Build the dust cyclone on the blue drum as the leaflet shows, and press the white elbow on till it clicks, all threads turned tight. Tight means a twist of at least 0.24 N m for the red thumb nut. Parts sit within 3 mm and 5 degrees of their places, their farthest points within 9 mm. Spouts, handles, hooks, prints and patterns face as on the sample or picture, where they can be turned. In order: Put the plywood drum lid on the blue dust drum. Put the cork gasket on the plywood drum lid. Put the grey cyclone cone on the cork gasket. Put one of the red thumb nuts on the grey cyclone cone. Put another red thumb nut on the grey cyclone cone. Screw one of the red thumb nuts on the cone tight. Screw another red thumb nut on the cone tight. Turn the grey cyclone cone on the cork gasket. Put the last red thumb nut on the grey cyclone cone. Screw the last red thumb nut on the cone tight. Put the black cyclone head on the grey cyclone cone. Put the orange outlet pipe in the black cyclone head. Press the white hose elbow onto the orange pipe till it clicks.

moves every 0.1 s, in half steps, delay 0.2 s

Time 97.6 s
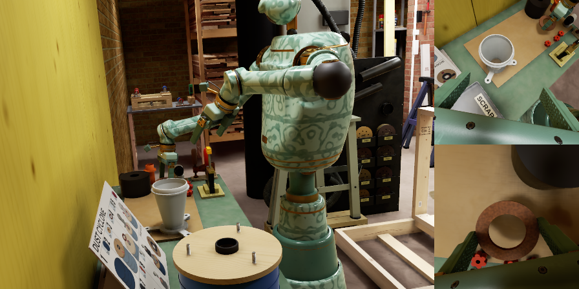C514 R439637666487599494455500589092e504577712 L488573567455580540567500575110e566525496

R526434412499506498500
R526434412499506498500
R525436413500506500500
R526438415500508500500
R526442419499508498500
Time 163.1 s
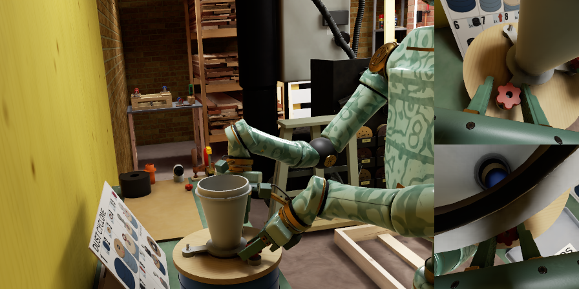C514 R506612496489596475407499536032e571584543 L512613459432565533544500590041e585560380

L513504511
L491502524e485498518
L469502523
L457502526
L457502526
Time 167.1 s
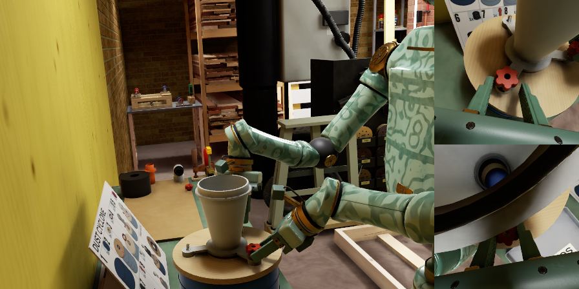C514 R506612496489596475407499536032e571583543 L515614459432566533543500590041e587562380

L459500525e471490529
L467500511
L479500492
R501528497502500499500 L502500480
L523502477
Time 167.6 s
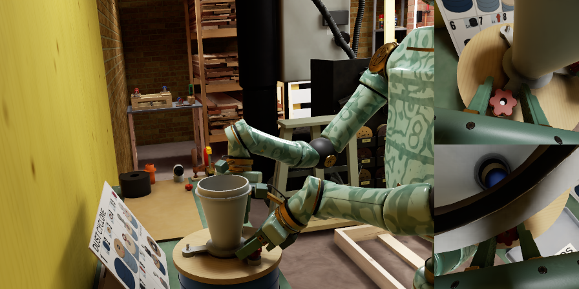C514 R506612496489596475407499536032e571584543 L507614461432566533544500590041e582560384

L532502476
L534504479
L525502495
L513504511
L490502522
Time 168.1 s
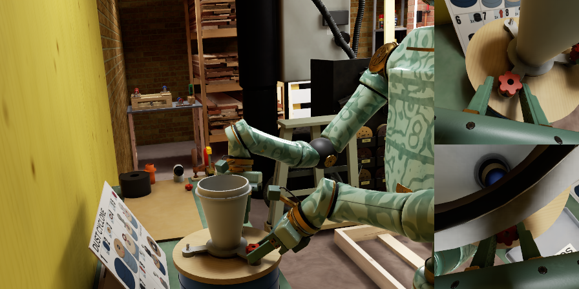C514 R506612496489596475407499536032e571584543 L515614457432565533544500590041e587561378

L471502522
L461500524
L461500524e473490528
L468500510
L479500492
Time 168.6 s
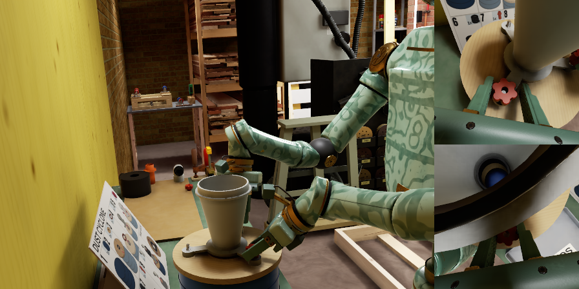C514 R506612496489596475407499536032e571584543 L509614462432566532543500590041e583561384

L486500488
hold
hold
L509502488
L524502481
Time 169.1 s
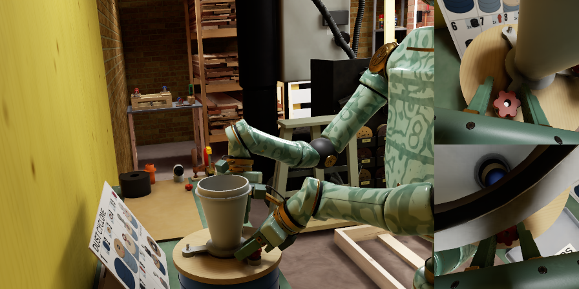C514 R506612496489596474407499536032e571584543 L507614461432566533544500590041e582560384

L532502476
L533502480
L523502496
L512504512
L490504522
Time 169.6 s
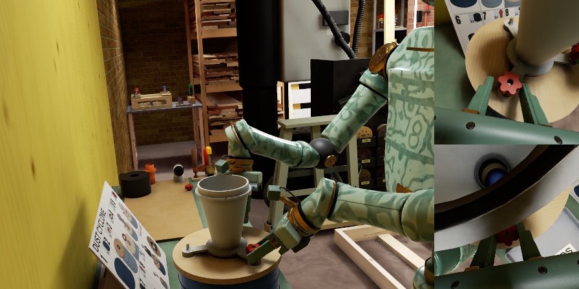C514 R506612496488596474407498536032e571584543 L515614457432565533544500590041e587561378

L471502522
L462500523
L462500523
L470500509e484486512
L482500490
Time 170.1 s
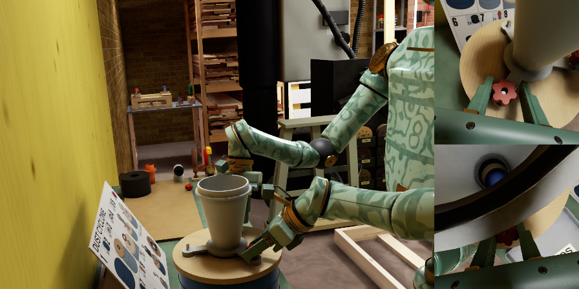C514 R506612496489596474407499536032e571584543 L509614462432566532543500590041e583561384

L502500480
L522502478
L531502477
L531502481
L522502498
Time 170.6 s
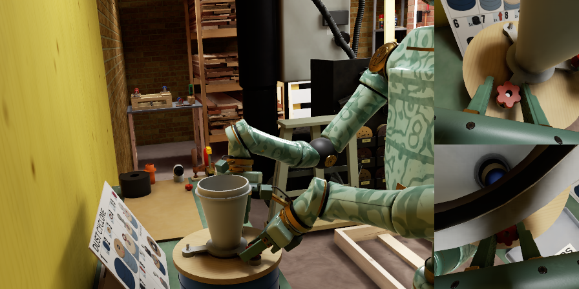C514 R506612496488596474407498536032e571584543 L512614458432566533544500590041e585560380

L510502513
L490502522
L473502521
L465502523
L464502522
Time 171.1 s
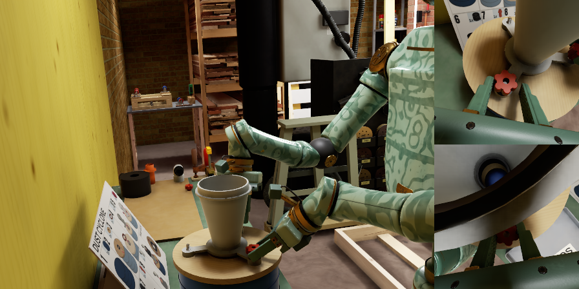C514 R506612496489596474407499536032e571584543 L513614460432566532543500590041e585562381

L472500508
L482500490
L501500478
L520502479e513494476
L530504480
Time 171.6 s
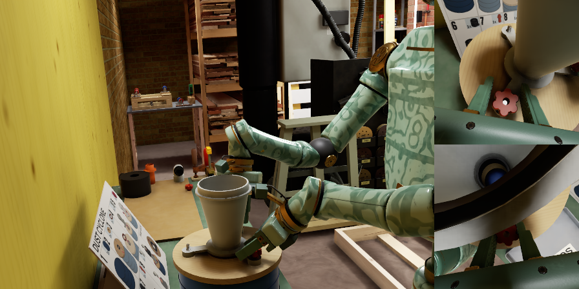C514 R506612496489596474407499536032e571584543 L508614460432566533544500590041e583560383

L528504481
L518502491
L508502505498502497507
L497502511491512485500
L489500509485522472500
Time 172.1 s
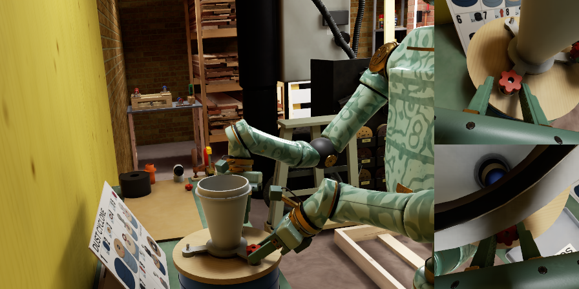C514 R506612496488596474407499536032e571584543 L515614458433566533544500590046e586560378

L485498507481528465500
L485500507480526467500
L490500506485518479500
L497500502
hold
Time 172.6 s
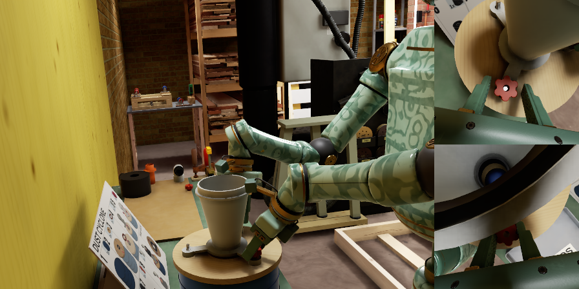C514 R506612496489596474407499536032e571584543 L513614460457584533561501579048e574545385

hold
hold
hold
L496504500
hold
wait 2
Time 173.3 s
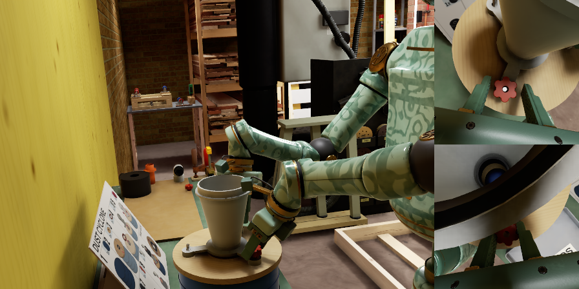C514 R506612496488596474407499536032e571584543 L513614460458585532562501579048e574544385

R502520499 L496504498502484499500
R502512499 L495504496502472499478
R502506499 L496502498500480500500
R503500501503500498514
L498506501
R500498500500500500500 L497514502500500500494
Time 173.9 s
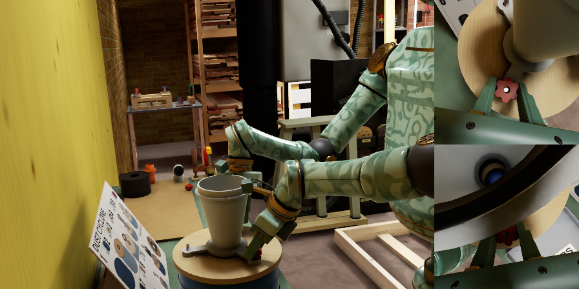C514 R506612496489596474407499536032e571584543 L513615459455585527551500586032e574546386

R498498501486504504500 L497522502
R498498504471510510500 L495528503
R499502505459514518500
R499502505451516523500
R497502507447516525500e590548518 L497530502
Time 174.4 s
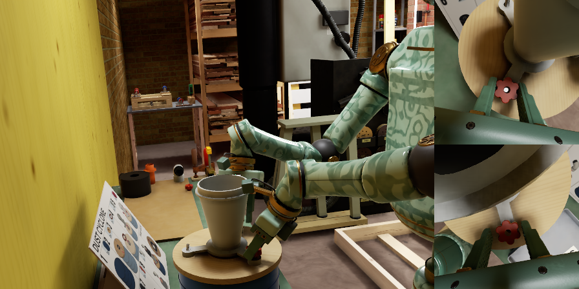C514 R506611496483591463409499541046e578588548 L512615459454584527551500586032e574546386

R498504508448518526500 L497530502499500498500
R497506507454516525500
R496504505464512522500
R495504503479508512500
hold
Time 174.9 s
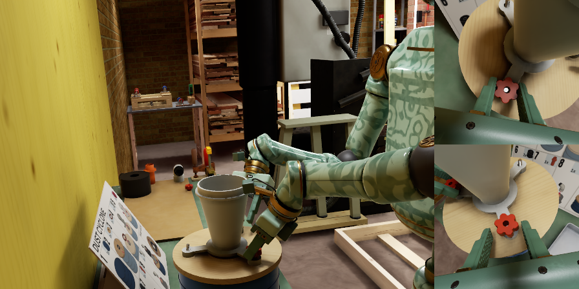C514 R507612498458561433415500553046e599598550 L512615459454584527551500586032e574547386

hold
hold
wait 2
R493504500
hold
R493504500
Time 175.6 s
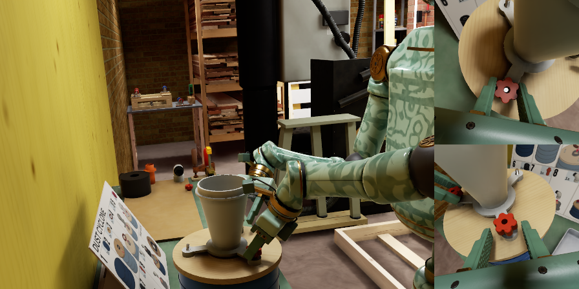C514 R507612498455556430416500555046e601598549 L512615459454584527551500586032e574547386

hold
hold
R496502500500500500495
R490502503
R486504504
R478504487
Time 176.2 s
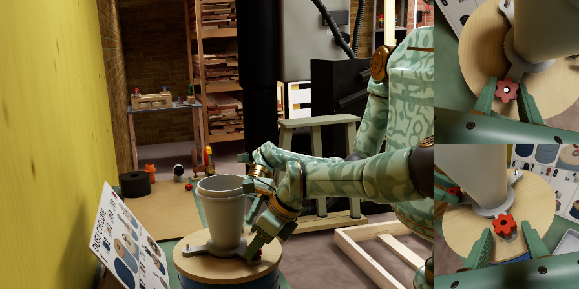C514 R507612498454556430416500555041e600598549 L512615459453584527551500586032e574547386

R473504470
R466502460
R465502461
R486502469
R506502483
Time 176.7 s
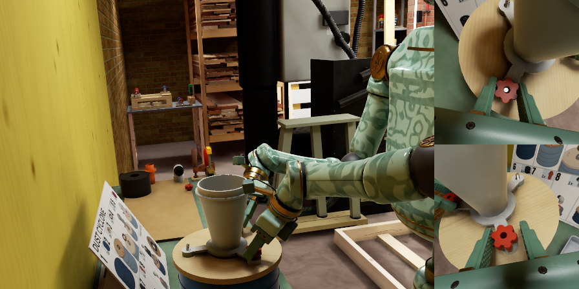C514 R502613492455556430416500554041e595597544 L512615459453584527551500586032e574547386

R520504507e525508499
R524502528
R528502539
R526502540
R507502531
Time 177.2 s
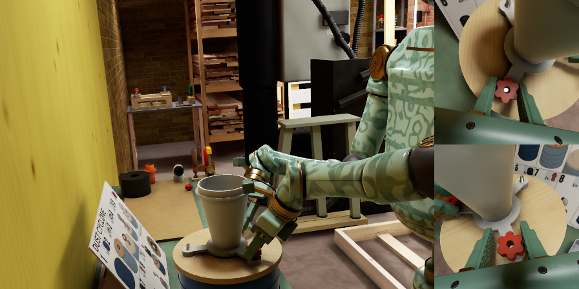C514 R505613493454556431416500555041e599598546 L512615459453584528551500586032e574547386

R487502517
R471502494
R467504473
R466504462
R466504462
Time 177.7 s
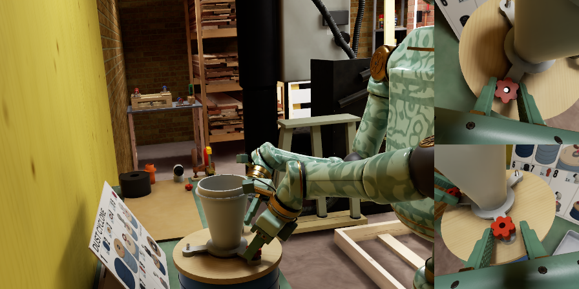C514 R505613496455556430416500554041e598597547 L512615459453584528551500586031e574547386

R484504470
R504502484e510504482
R520502507
R525502529
R526502540
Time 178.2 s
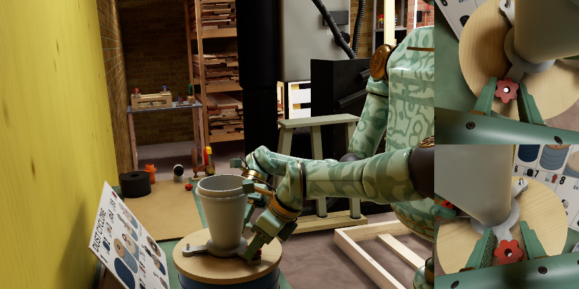C514 R502613489454556431416500555041e597597543 L512615459453584528551500586031e574547386

R526502540
R505502532
R487502517
R471502494
R467504473
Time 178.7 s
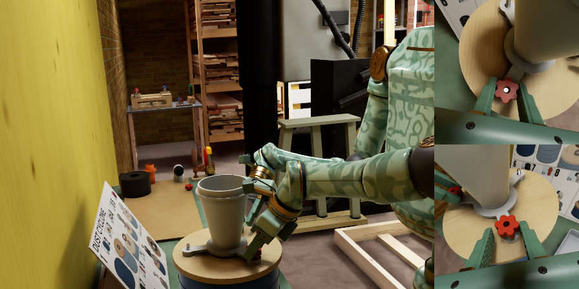C514 R507613497454555430416500555041e600598549 L512615459453584528551500586031e574547386

R466504462e471494464
R466504462
R484504470 L497528502
R504502484
R520502507
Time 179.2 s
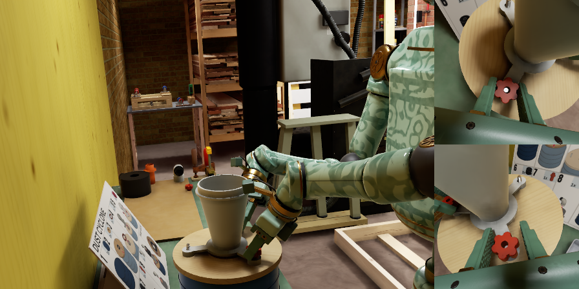C514 R501613490455556430416500554041e595597543 L512615459453584528551500586031e574547386

R525502529
R526502540
R527502537
R507502531
R487504517
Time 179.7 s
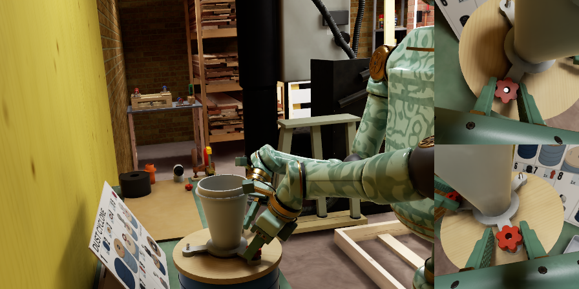C514 R506613495454555431417499555041e601598548 L512615459453584528551500586031e574547386

R472502496e477494488
R467502473
R465502461
R465502461
R484502470
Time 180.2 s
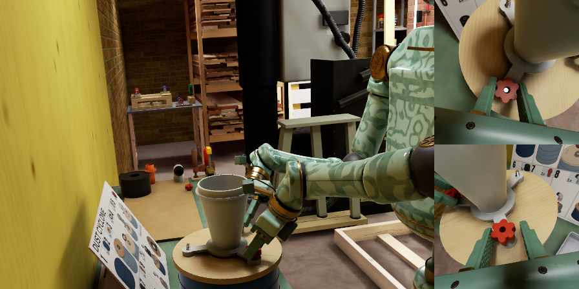C514 R504613494455556430416500554041e596597545 L512615459453584528551500586031e574547386

R505502485
R520504507
R525502529
R528504539
R528504539e531506524
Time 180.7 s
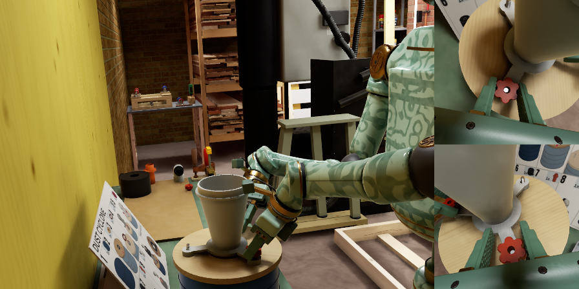C514 R503613490454556431416499555041e598598545 L512615459454584528551500586031e574547386

R505504532
R487504517
R471502494
R467502473
R466502462
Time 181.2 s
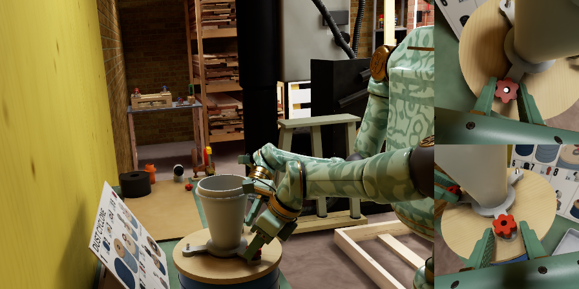C514 R506613498455555430416500555041e599598548 L512615459453584528551500586031e574547386

R466502462
R484502470
R504502484
R520502507
R524500528e528510516
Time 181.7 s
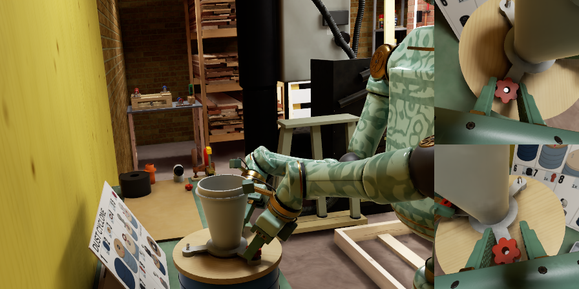C514 R501613489455556430416500555041e596597543 L512615459454584528551500586031e574547386

R527502537e530508522
R525502538e529506525
R505502532
R487502517
R471502494
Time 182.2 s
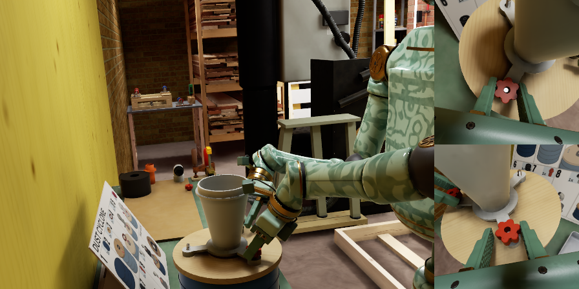C514 R507613496454555431416500555041e601598548 L512615459454584528551500586031e574547386

R467502473
R467502464
R467502464
R486502473
R505502485
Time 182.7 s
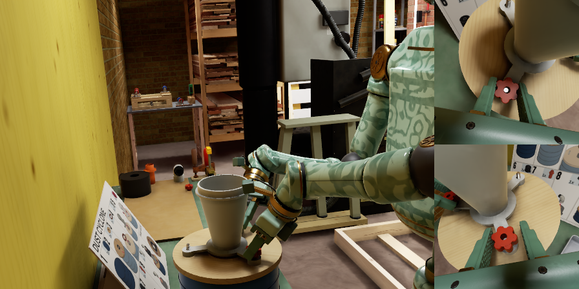C514 R502613492455556430416500554041e595597544 L512615459453584528551500586031e574547386

R519502505
R523502526
R524502537e530508522
R524502537e527506521
R506502529e510502517
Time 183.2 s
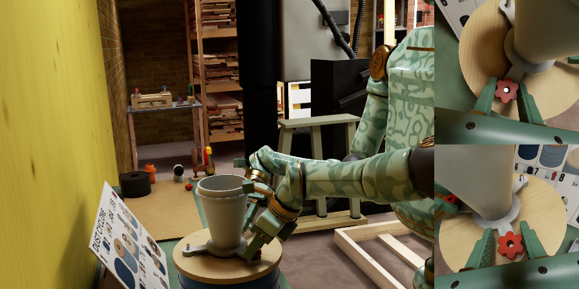C514 R505613493454555431416499555041e600598546 L512615459454584528551500586031e574547386

R485504518
R473502498
R469502476
R466502467
R469502465
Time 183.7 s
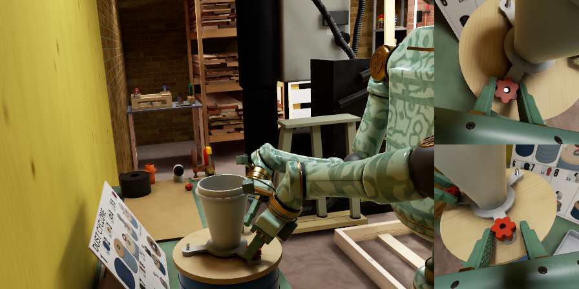C514 R505613496455556430416500554041e598597547 L512615459454584528551500586031e574547386

R485502474
R505502481
R510502489
hold
hold
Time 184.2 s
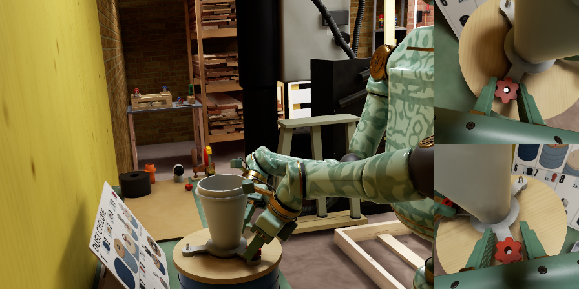C514 R502613489454556431416500555041e596597543 L512615459454584528551500586031e574547386

R512502512
R521502527
R527502537e530508522
R522502536
R505502527
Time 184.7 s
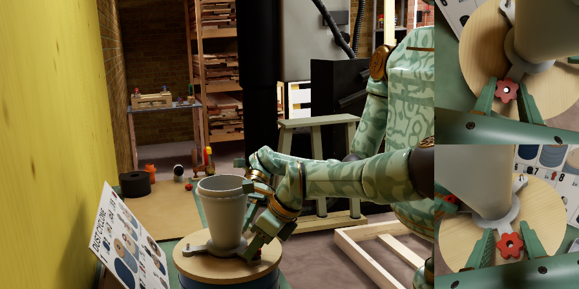C514 R505613493454556431416500555042e600598546 L512615459454584528551500586031e574547386

R485502518
R473502498
R471502475
R466502467
R469502467
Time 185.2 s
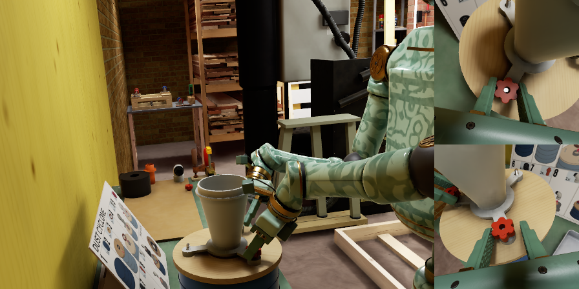C514 R505613496455556430416500554041e598598547 L512615459453584528551500586031e574547386

R486502473
R506502483
R518502503
R522502524e526506512
R526502536 L497528502
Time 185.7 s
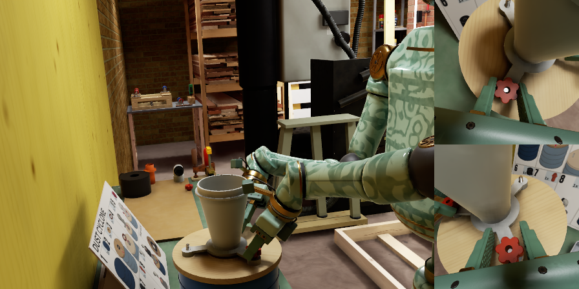C514 R503613490454556431416500555041e597597544 L512615459453584528551500586031e574547386

R524502537
R509504527
R496504516502500496507
R489502504511500491500
R491500496523500484500
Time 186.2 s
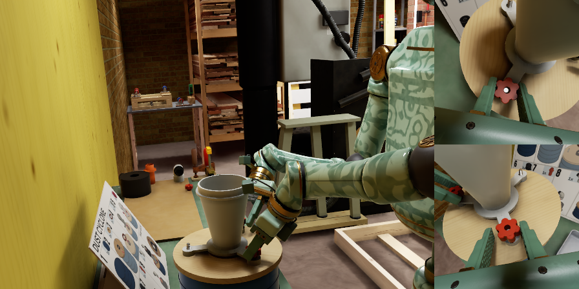C514 R507613497454556431416500555041e601598549 L512615459453584528551500586031e574547386

R491502493533500478500
R492502495537500476500
R492504495535500477500e443478478
R492502495530498480500
R493502497518498487500
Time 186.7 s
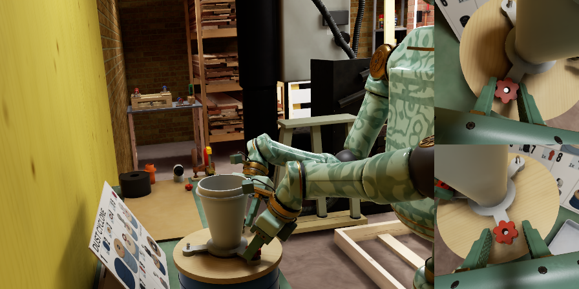C514 R506613496465577447417500555048e588594547 L512615459453584528551500586031e574547386

R496502500
hold
hold
R501502502500480500500 L498520501
R504500502500464500500 L500512500
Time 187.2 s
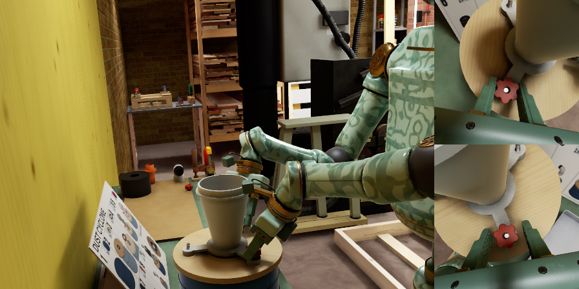C514 R505613495471585456416500555048e584592545 L512615459453584528551500586031e574547386

R500500504498470501500 L500506500
R501500502498488501480 L503500501
R500500500500498500500 L503498501
hold
hold
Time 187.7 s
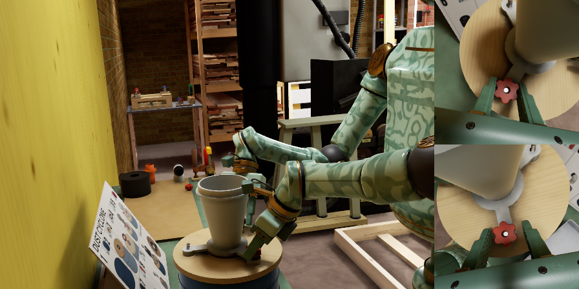C514 R506614496479585451408500538034e581590548 L512615459454584527551500586031e574546386

R500500500500502500500
R500500500500508500495 L502498499499506498500
R500500500500516500500 L502498499499514498500e496486498
R498500501500526500500 L503498501499524498500
R498500501500532500500 L503498501499530498500
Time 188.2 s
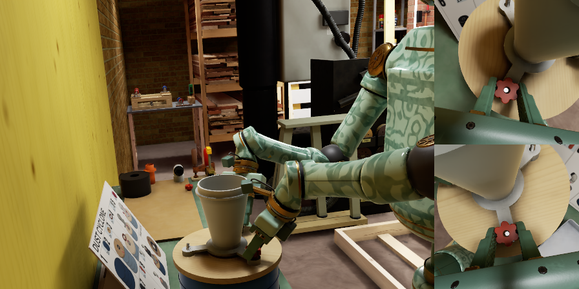C514 R506614496478585452409500542032e582591547 L512615459455585529555500584031e574545385

R498500501500536500500 L503498501499532498500
R498500501500536500500 L503498501499532498500
R499500503500530500500 L504498502497528499500
R499500503500524500500 L504498502497520499500
L504498502499510498500
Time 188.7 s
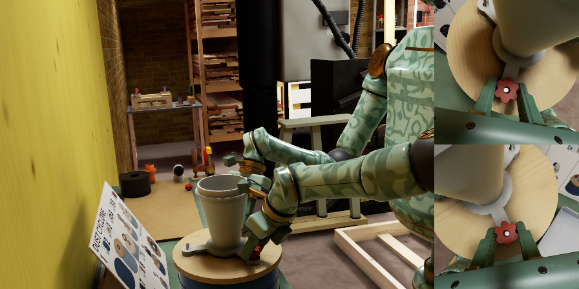C514 R506613496466585459423500563032e587593545 L512615459465585540575500566031e574543384

R499500503499510498504
hold
hold
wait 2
L504498502499512498500
L504498502499524498500
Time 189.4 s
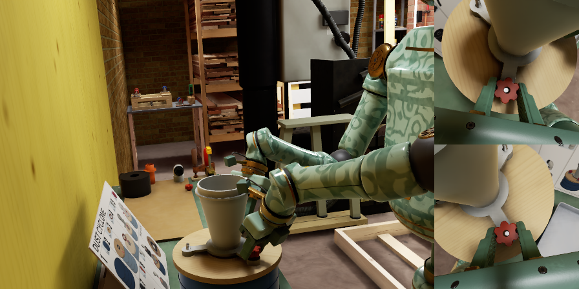C514 R506613496464585461426500567032e588594544 L512615459467585542578500562031e574543384

L505498501499536498500
L505498501497544499500
L505498501497550499500
L505498501499548498500
L505498501500540500500
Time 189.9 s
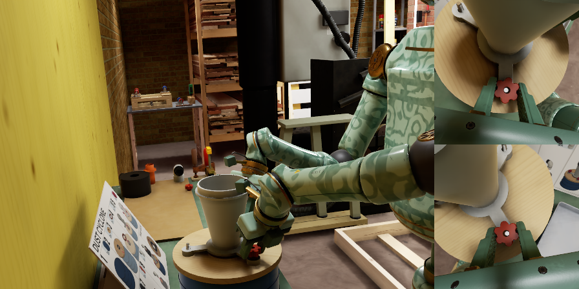C514 R506613496464585461426500568032e588594544 L513615460480585549593500538031e574546386

L505498501498530501500
L504498500497518499500
L502498499
hold
hold
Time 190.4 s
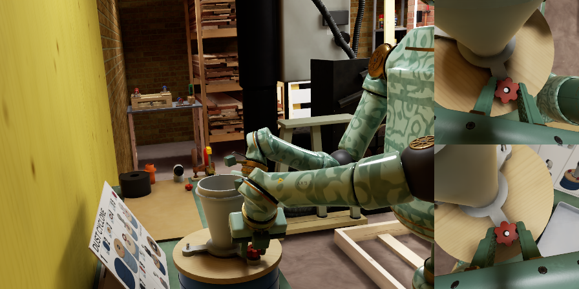C514 R506613496464585461426500568032e588594544 L513615460494585553599500511031e573548390

L502498499500484500514
L499498498498466501500e502482480
L498498497497448499500
L496498498497434499500
L497500499500428500500
